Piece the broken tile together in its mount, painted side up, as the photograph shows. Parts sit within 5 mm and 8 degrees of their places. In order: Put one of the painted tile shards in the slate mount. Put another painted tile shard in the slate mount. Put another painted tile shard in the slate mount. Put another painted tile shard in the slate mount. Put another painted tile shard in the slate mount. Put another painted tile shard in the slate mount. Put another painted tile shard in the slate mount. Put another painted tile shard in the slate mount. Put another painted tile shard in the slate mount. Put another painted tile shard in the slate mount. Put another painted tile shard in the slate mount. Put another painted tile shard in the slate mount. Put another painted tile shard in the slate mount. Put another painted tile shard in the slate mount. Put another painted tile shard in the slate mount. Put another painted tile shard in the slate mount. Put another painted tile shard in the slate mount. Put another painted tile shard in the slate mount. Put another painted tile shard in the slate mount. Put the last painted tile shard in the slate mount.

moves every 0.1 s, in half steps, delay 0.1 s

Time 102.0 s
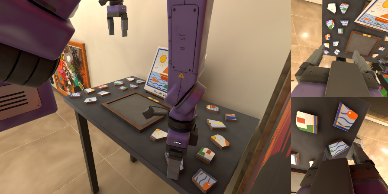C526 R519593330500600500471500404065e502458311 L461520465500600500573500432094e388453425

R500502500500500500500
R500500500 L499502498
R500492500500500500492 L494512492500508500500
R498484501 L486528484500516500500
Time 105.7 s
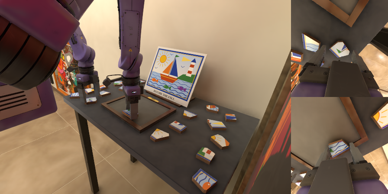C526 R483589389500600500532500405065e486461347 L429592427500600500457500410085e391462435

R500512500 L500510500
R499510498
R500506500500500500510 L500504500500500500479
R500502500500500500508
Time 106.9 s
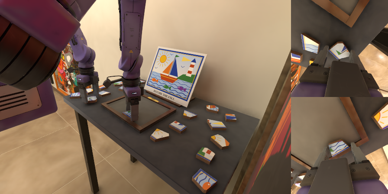C526 R484588388501600500532500405073e487460345 L430590428500600500456500410069e389462436

R551478428502534495490 L572456503500534500500
R569484405501544493500 L596466503500544500500
R583490388500552491500e493466451 L614476503500552500500
R591494377499556489500e494472454 L623488501500558500500
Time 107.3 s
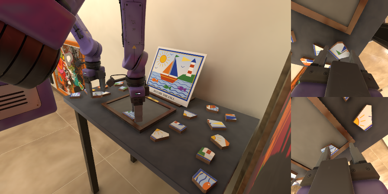C526 R493585376504600501513500401063e486454337 L441584428500600500439500421069e390466439

R592496374499558487500e497478460 L627494499500560500500
R593498372497558488500e500484467 L628498497500562500500
R593500372497560488500e506490471 L626500493499560498500
R592500370497560488500e512496473 L627500488499560498500
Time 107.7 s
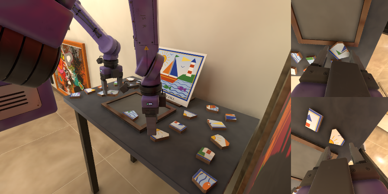C526 R508584356510600498480500402063e486451331 L462583428499600500416499446069e400477441

R593500372494560487500e518500472 L626500487499560498500
R593500372492558488500e524506471 L626500482499562498500
R594500374493558490500e531510471 L625502480501560497500
R586502384493552490500e532514474 L614506479501554497500
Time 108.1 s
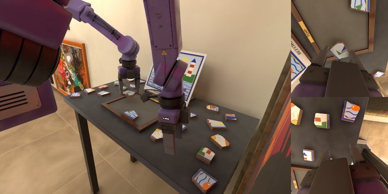C526 R523584335514599492449500414063e490452325 L483583426499600499403499478069e412489436

R573506399492546493500 L597508482501546497500
R555508422493534494500 L572512485501536497500
R540510444494526496500 L552514489501526497500
R524510467497516497500 L532514494501516497500
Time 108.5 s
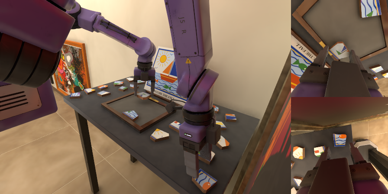C526 R534586319515598485429500429063e495454321 L498584423499600499400499503069e421500429

R513508481 L519512498
R506506493499504498500 L509506500500504500500
R503502497
hold
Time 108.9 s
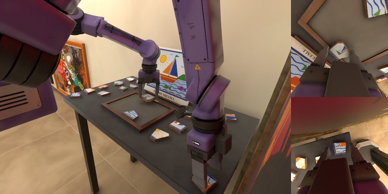C526 R537587316515598484426500433063e497456322 L501586423500600500400500509069e422503427

hold
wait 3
R498504501 L498502501
R498508501 L497506499502500499500
R498514501 L498512501
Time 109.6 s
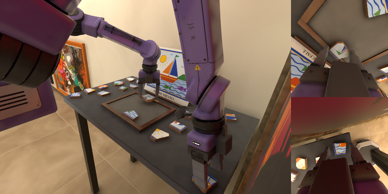C526 R537587316515597483425500433063e497456322 L501586423500600500400500509069e422503427

R500516500 L500514500
R500518500 L500512500
R500520500 L500508500
R498520501 L500506500
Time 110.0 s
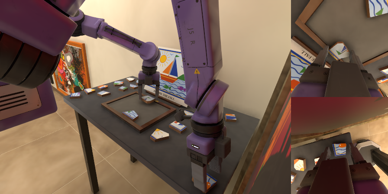C526 R537590316515597483425500433063e499458324 L501588423500600500400500509069e423504426

R498516501 L500506500
R500512500 L500508500
R500510500 L499512498
L499510498
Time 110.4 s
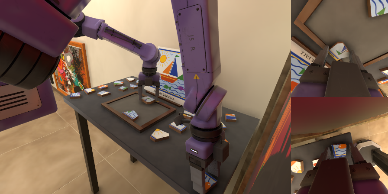C526 R537593316515597483426500433063e500460326 L501589423500600500400500509069e423505426

R500506500500500500479 L497508499500500500510
L500504500499500498508
hold
L500500500
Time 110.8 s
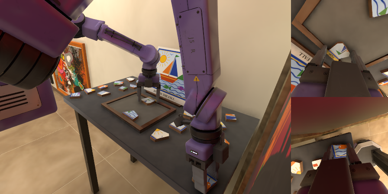C526 R537593316515597483426500433047e501461326 L501591423500600500400500509077e423505426

R500500500500500500493 L500498500
R500492500500500500504 L500492500
R499484503500498500500 L499486503
R499470516500494500500 L490478507
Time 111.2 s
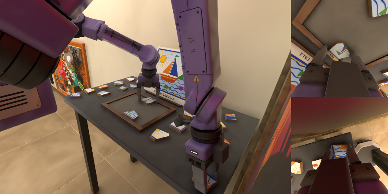C526 R537593316515597483426500433046e500460326 L501590423501600500400501509077e423505427

R498460534500488500500 L475474513500498500500
R497454565500480500500 L454474523500494500500
R495454595500472500500 L436476534500492500487
R492462627500462500500 L415482545500490500500e436446567
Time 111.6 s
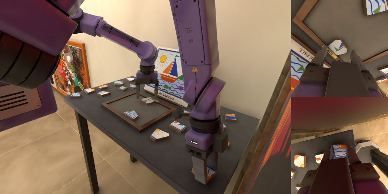C526 R537587323516597485431500428047e495455326 L497586425501600500400501507077e418498432

R488474648500456500500e473494537 L401488552500490500500e424448570
R484486657500450500500e481504544 L391494554499490503500e417452569
R478494659500448500500e486512546 L386498554499488503500e414454561
R471498654500448500500e488514547 L384500549499488503500e412458553
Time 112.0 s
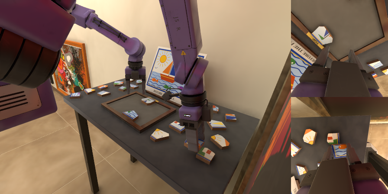C526 R535583346520597488451500413047e491455333 L481584433501600500400501501064e405489443

R462500649502448499500e488516545 L382500545500488500500e410460548
R452500641502448499500 L381500539500488500500e406460541
R442500634503448501500 L379500533500488500500e406464534
R432500626501448502500 L379500529499488503500e406470530
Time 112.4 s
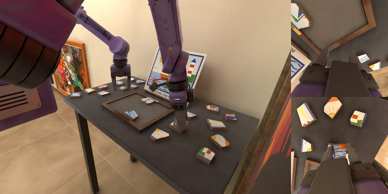C526 R528583370523597494478499402047e488458340 L462584441501600501400501494064e390483450

R422500619501450502500 L378500523499488503500e403472524
R412500611500448500500 L378502516499488503500e401476519
R401500602502448499500 L376502513501488502500e398478513
R388498593502448499500 L374502507501488502500
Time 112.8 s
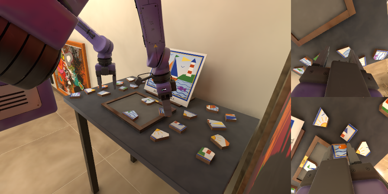C526 R516583389523597501507499400047e484460347 L442585444501600500401501488064e373478454

R378498584501450502500 L372500503501488502500
R370498577501450502500 L372500499499488503500
R363500571501448502500 L375502496499488503500
R356500566500448500500e444504532 L387504492501488502500e390504491
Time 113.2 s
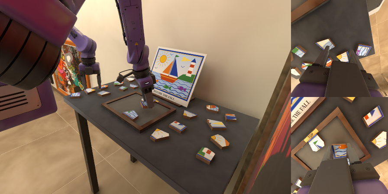C526 R496583403521597508535500406047e475460353 L422584445501600500402501481064e355476454

R352502561500448500500e448506530 L402508492501490502500e402510488
R361504552500454500500e464512527 L426510492
R379508542501462502500e485518525 L447512495501496502500
R409514531501470502500e501522522 L468512497
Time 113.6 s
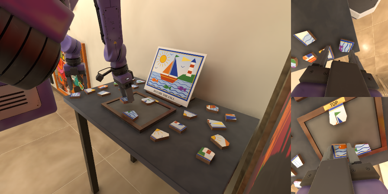C526 R472583413519597513560499420047e468462358 L406586443501600500403501476064e341478452

R435516521501478502500e510524517 L482510499
R460516514e513522514 L491506500500498500500
R477512508e513518509
R489506505500496500500e511510504
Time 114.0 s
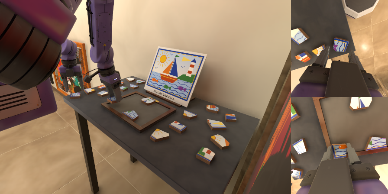C526 R462586417517597515569500428047e469465360 L403587443501600501403501475064e339479452

Re505506502 L500500500
hold
hold
hold
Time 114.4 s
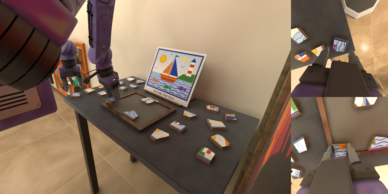C526 R461586417516597515570500429047e470466361 L403587443501600501403501475064e339479452

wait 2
R502500499500502500500 L500504500
R504500500e513504499 L500506500499500503500
R504504500e520508500 L500510500
R504508500501502502500e521512502 L500512500
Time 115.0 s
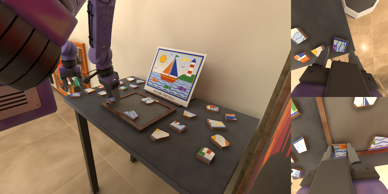C526 R461586417516597515570499428047e471466361 L403588443500600500403500475064e340479452

R503512501e512512503 L500514500
R501512502e504510505 L499516498
R500510500e501508506 L499516498
R500508500e500504504 L500514500
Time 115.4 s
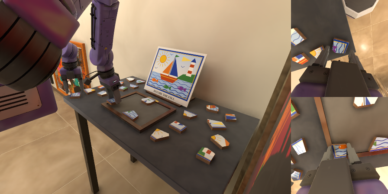C526 R461588417516598515569500428047e473468361 L403591443500600500403500474064e341480453

R500506500e503506503 L500514500
R500506500e510508502 L500512500
R500508500e514512502
R500510500e514512502 L500506500
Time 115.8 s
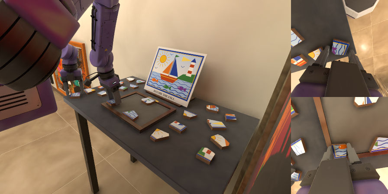C526 R461589417516598515569500428047e474469362 L403593443500600500403500475064e342481454

R499510498e511512504
R500506500502500499510e505506502 L500502500500500500479
R500502500502500499508
hold
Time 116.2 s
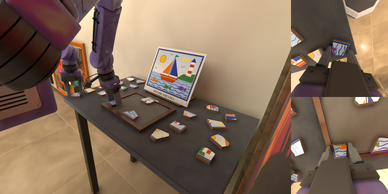C526 R461591417516597516569501428057e475471362 L403593443500600500403500475047e343481454

L500500500500500500493
hold
R500494500 L500492500
R502486499 L504482498500500500504
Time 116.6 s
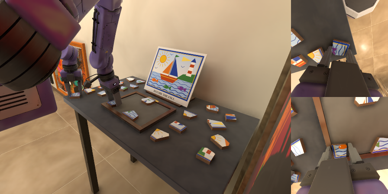C526 R461591417516597516569501428055e475471362 L403593443500600500403500475047e343481454

R512478497498498501500 L516470497500498500500
R524474491498496501500 L534462493500496500500
R547476487496492502500 L560456488500490500500
R567478483497490503518 L589456483500486500500
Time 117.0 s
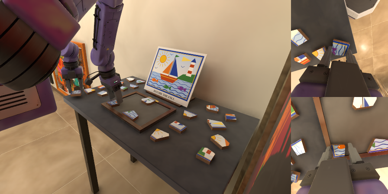C526 R465587416516598516571500429055e479469359 L407588442500600500404500472047e345477453

R587484478495488504500e582504449 L616466476500482500500e611474498
R602490473494486505500 L636478466500480500500
R614496470492484506500 L646488458499480498500
R617498468492482506500 L649494452499478498500
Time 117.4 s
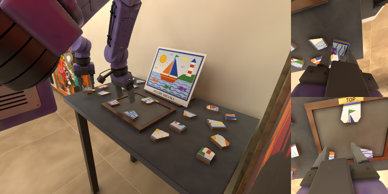C526 R480585413512598514576500435073e493470350 L427583438499600501407499462047e366473452

R617500468494482505500e585534431 L644498445499478498500e638508470
R616500469494482505500 L638500437499476498500e630514463
R616500469494482505500 L632500429499476498500e621518456
R616500469494482505500 L626500420499476498500e615518448
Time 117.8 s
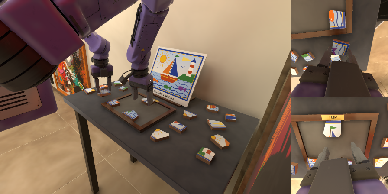C526 R499585408507599511582501443073e506476339 L450583429499600500413499451047e388474446

R616500469493482503500 L620500410499476498500e609518439
R616500469491482504500 L614500402499478498500e603518431
R616500471491482504500 L606500395499478498500e598520425
R616500469491482504500 L600498386499478498500e590520417
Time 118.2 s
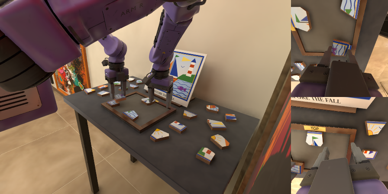C526 R518585403503600507588501452073e514483330 L469583414499600500420499440047e406478436

R616500469493484503500 L595498380501476497500e585524411
R614500470492484502500 L589500376501476497500e578530407
R602502473494484501500 L578504383501478497500e566536417
R589506477494486501500 L565508398499482498500e552546437
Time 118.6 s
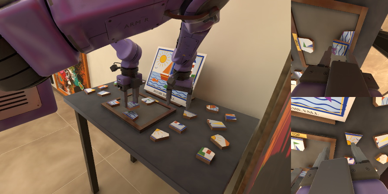C526 R537585398501600503592500461073e518489326 L484583394499600500429500430047e420482421

R567510483496490502500 L548512421499486498500e541552459
R548510489496494502500 L534514445499490498500e528550479
R528510494497496499500 L520512467e518540492
R514508498 L511510482e509530500
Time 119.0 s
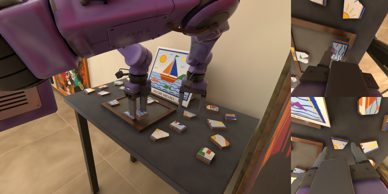C526 R546586396500600501594501465073e519494326 L491585383500600500433500425047e425490416

L506506493500498500500
hold
R500500500500500500500
hold
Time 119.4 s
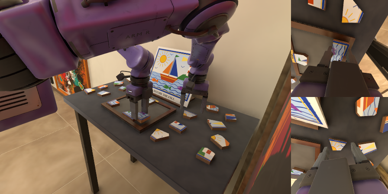C526 R547587396500600500594500466073e519494326 L492586382500600500434500425047e426492416

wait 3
R500504500 L498502501
R499508503 L496506500e500510509
R499512503 L496512500e500518513
R499514503 L498514501e500522513
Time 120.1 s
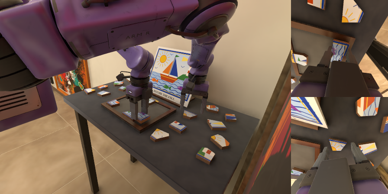C526 R547588396500600500594500466073e519495327 L491587382500600500434499425047e426494417

R499518503 L497512503e500516509
R500520500500498500500 L497510503
R500518500 L497506503501500497500
R500514500 L497506503
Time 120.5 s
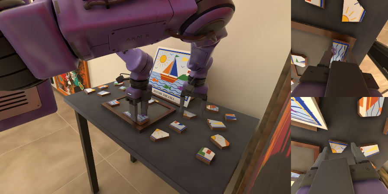C526 R547591396500600500594500466073e519497328 L491589382500600500434500425047e425496418

R498512501 L498508501
R498510501 L498510501500500500500
R500508500 L500510500
R500504500500500500479 L500508500500500500510
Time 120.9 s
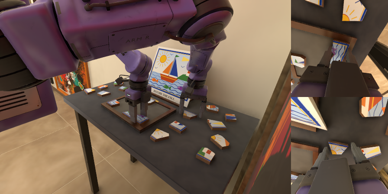C526 R547593397500600500594500466073e519498328 L491590383500600500434500425047e425496418

R500502500 L500504500500500500508
hold
hold
R500498500
R500492500 L500494500
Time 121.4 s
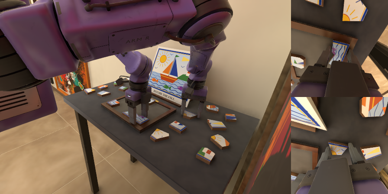C526 R547593396500600500594500466057e519498329 L491591383500600500434500425057e426496418

R498482501500500500490 L498486501
R490470507 L490478511
R476460515 L478474528500498500500
R457456531500502500500 L461474553500496500500
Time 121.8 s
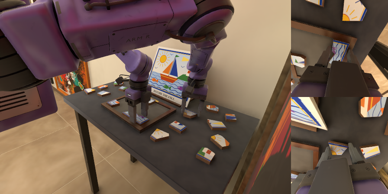C526 R546590397500600500594500466057e518495328 L490589383500600500434500425055e424494420

R438456543 L442476575500492500509e451460566
R419464559 L423482601500490500500e434458583
R405476567498502501500 L408488617500488500500e419460592
R397486573e471488557 L400494627501488502500e407462591
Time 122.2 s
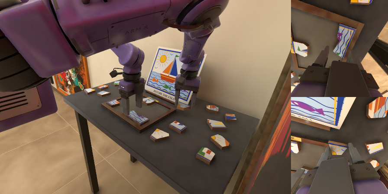C526 R536584404500600500594500466057e515490333 L481585396501600500437501422064e415487432

R394494575e466494561 L397496631499488503500e399470588
R392498576500502500500e463498563 L396498633499488503500e392476580
R394500575 L396500633501488502500e386482574
R393500578 L396500633500486500500e382488565
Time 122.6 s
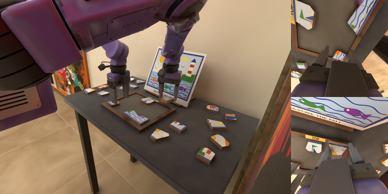C526 R519583416500600499593500464057e509489344 L464584417500600500443500418064e397482446

R394500577503502501500 L397502631500486500500e383494556
R404502568 L407504619501488502500e393500545
R418506557 L420508600501490502500e410506534
R438510542500502500500 L440510576
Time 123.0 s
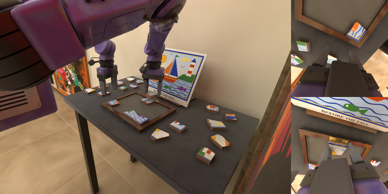C526 R502583428500600500593500464057e501491354 L448585438501600500449500414064e379482454

R457514531 L457512555501496502500
R473514519 L474510534
R485512511 L485510520501498502500
L493506510
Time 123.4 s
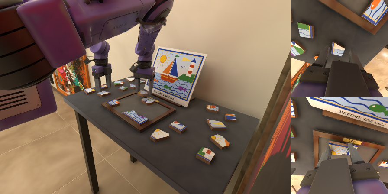C526 R495585433500600500593500463057e497492359 L441586447500600500451500413064e373483456

hold
hold
hold
hold
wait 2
